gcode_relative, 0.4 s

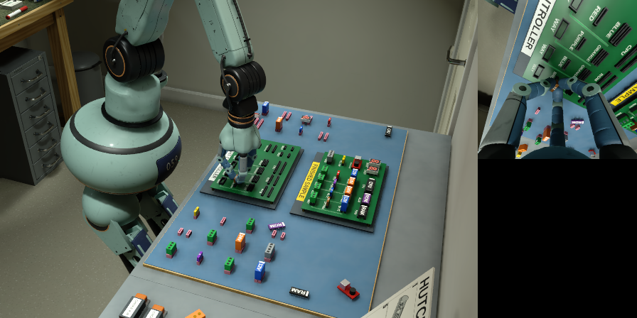R 311 -141 917, -4 0 -100, 100 3 -4, 5, tips 0 -11 147, 9 5 146, -8 5 146. Base. Camera 677 -1129 1684, -29 78 -56, 94 35 1

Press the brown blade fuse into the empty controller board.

G91 G1 X-0.9 Y-0.2 Z1.8 A0.0 B0.0 C0.0 S0.0
